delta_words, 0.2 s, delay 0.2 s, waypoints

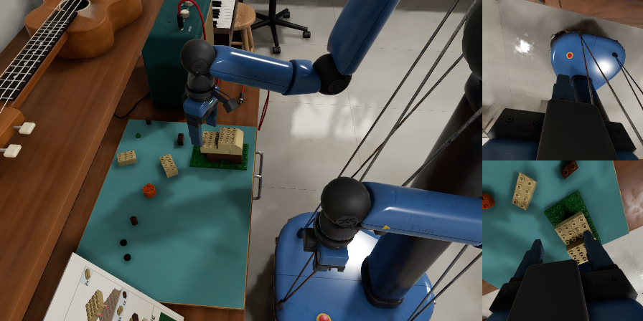R -88 685 692, 0 100 0, 41 0 91, 70. L 168 703 333, 0 100 0, 7 0 100, 0. Base. Camera 1510, 1 76 65, 100 -1 0

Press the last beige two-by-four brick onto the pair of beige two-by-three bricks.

R left 76 down 34 near 25 cw 30 L down 1 ccw 1 open 1 B500500500
